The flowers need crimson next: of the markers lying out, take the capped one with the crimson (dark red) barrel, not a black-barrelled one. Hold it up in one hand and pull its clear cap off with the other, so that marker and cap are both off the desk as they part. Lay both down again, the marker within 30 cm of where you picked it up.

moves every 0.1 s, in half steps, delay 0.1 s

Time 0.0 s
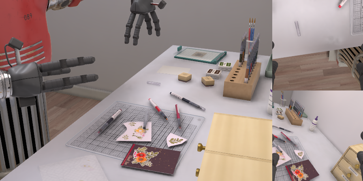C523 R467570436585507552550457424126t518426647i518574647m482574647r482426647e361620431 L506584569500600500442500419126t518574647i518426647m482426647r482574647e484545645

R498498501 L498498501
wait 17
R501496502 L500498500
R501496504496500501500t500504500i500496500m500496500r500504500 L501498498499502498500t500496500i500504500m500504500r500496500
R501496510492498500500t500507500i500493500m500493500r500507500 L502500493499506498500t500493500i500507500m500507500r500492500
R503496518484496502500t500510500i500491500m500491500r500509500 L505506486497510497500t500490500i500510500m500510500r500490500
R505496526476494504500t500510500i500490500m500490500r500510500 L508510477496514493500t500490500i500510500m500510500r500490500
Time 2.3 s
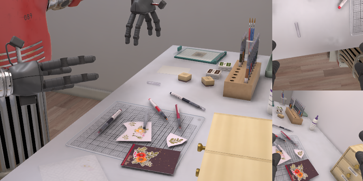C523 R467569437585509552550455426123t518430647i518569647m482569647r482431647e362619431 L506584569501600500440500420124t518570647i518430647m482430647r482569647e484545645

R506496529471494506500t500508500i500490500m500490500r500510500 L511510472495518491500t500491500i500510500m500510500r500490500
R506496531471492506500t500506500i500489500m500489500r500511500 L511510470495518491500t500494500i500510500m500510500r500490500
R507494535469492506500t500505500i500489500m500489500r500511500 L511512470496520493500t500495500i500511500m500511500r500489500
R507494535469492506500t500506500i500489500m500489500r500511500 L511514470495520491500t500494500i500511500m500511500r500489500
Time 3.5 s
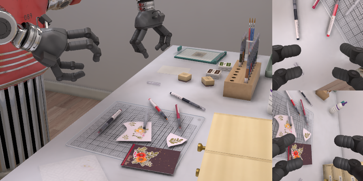C523 R472570458573552544566429476052t518462640i518529631m482529631r482471631e380601413 L515594549516598487414507450051t518538640i518471631m482471631r482529631e492536638

R510498537469494506500t500509495i500495500m500495500r500505500 L514518467494518491500t500492495i500505500m500505500r500495500
R510498537469494506500t500507498i500496500m500496500r500504500 L514518467494518491500t500492498
R509500535471492506500t500506499 L514520467495520491500t500492499
R512500536471492506500t500505500 L514522467495520491500t500498499i500502499m500502499r500498499
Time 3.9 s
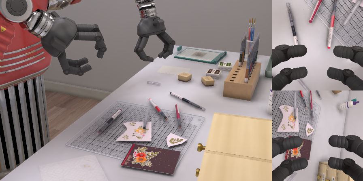C523 R475570465568565534569428497033t518473631i518522631m482522631r482478631e392594412 L518598542520596481408511462033t518527631i518478631m482478631r482522631e495534634

R512502536469492506500t500503500i500499499m500499499r500501499 L514522467496518493500t500496498i500507497m500507497r500493497
R512502538468492504500t500503499i500496498m500496498r500504498e552450501 L514524467496520493500t500499500i500501500m500501500r500499500
R513504534470492504500t500502500i500501500m500501500r500499500e544438494 L515528465494520491500t500499500i500501500m500501500r500499500
R515506533471492506500i500501500m500501500r500499500e544430494 L515530463494520491500t500499501i500497501m500497501r500503501e519482470
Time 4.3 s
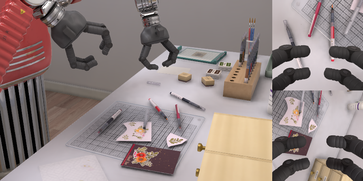C523 R477572472564574522572433517025t518478630i518519630m482519630r482481630e404584412 L522604534522594476404516476023t518522630i518483629m482483629r482517629e499531629

R516510535469492506500i500502501m500502501r500498501e546428500 L517534464495518491500i500498501m500498501e521474461
R517512533469492506500e545432506 L518536466495518491500e521482461
R518516528471492506500e542438511 L516540467494518491500e522484457
R521520525472494505500e540456518 L515542471494514493500e522486457
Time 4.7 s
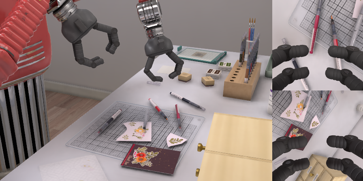C523 R480574478560579509573441534025t518479631i518520630m482520630r482480630e414569412 L525610527524592470403521487025t518521630i518480630m482480630r482520630e504527621

R522524519476494504500 L514536475497512495500e519490456
R521524515480494503500 L510530483499508496500e515490465
R515518508486496502500 L506520490499504498500e510496477
R509510502492498500500 L503510495498502499500e505500488
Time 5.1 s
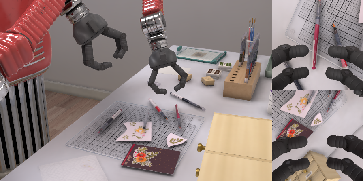C523 R486580483557582495573452549025t518479631i518520631m482520631r482480631e421563417 L529620520524590465403525497025t518521630i518480631m482480631r482520630e508524612

R502504501 L499502498
R500500500500500500500
R498498501
hold
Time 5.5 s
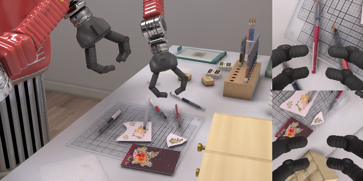C523 R487582483557582493573454551025t518479631i518520631m482520631r482480631e422563418 L529622520525590464403526498025t518521630i518480631m482480631r482520630e509524610

hold
hold
R499494502 L498494501
L499494502
hold
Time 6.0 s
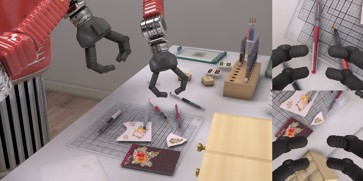C523 R487581483557582493573454551025t518479631i518520631m482520631r482480631e422562418 L529621519525590464403526498025t518521630i518480631m482480631r482520630e508524610

hold
R498496501
hold
L500498500504500501500
L502500501510500506500
L507502502515500510500
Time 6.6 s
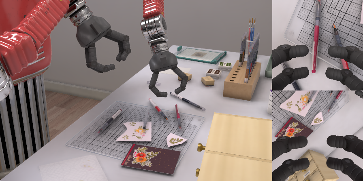C523 R487581483557582493573454551025t518479631i518520631m482520631r482480631e422562418 L529621520524590465403525498025t518521630i518480631m482480631r482520630e509524610

R498498501 L513506503523500515500
L516510504527500517500
L514516505530500519500
L514522505528500519500
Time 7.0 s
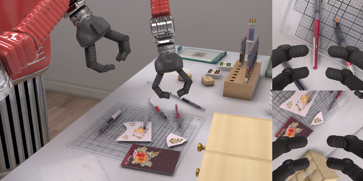C523 R487581483557582493573454551025t518479631i518520631m482520631r482480631e422562418 L531623521515597479401516501025t518521630i518480631m482480631r482520630e511519599

L513532503526500520500
L509540504521500515500
L502542501512502507500
L501534502
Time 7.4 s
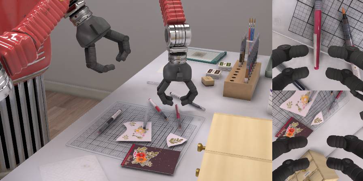C523 R487581483557582493573454551025t518479631i518520631m482520631r482480631e422562418 L534631522501600498400501503025t518521630i518480631m482480631r482520630e514522586

L501522502
L501510502500498500500
L498502501
L498496501500500500500
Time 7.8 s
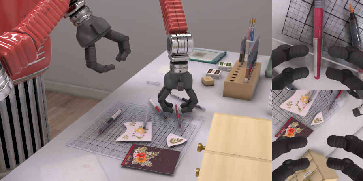C523 R487581483557582493573454551025t518479631i518520631m482520631r482480631e422562418 L534637522500600500400500503025t518521630i518480631m482480631r482520630e516525583

L498496501
hold
Lt500496500i500504500m500504500r500497500
L499500502t500494500i500505500m500505500r500496500
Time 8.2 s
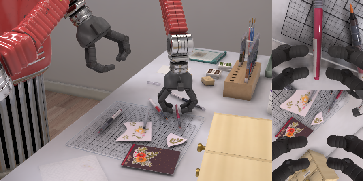C523 R487581483557582493573454551025t518479631i518520631m482520631r482480631e422562418 L534637522500600500400500503025t518521630i518480631m482480631r482520630e516525582

Li500505500m500505500r500496500
Lt500497500i500505500m500505500r500496500
Lt500498500i500505500m500505500r500496500
Lt500497500i500505500m500505500r500496501
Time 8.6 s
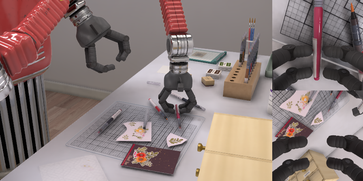C523 R487581483557582493573454551025t518479631i518520631m482520631r482480631e422562418 L534637522500600500400500503013t518515630i518486631m482486631r482515630e516525583

Lt500497500i500505500m500505500r500496501
Lt500501500i500500499m500505500r500498500
L500490500t500496497i500508495m500508495r500492495
L498480501t500490493i500516489m500515489r500484489
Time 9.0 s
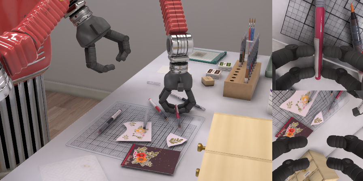C523 R487581483557582493573454551025t518479631i518520631m482520631r482480631e422562418 L534637522500600500400500503010t518514631i518488631m482490632r482513631e516525583

R500498500 L491458498494498500500t500486490i500521485m500520484r500478484
R501502502 L478432496485494500500t500487491i500519487m500519486r500480486
R504508501 L460420490480490503500t500488493m500519487r500480487
R510514499 L441426483476486511500
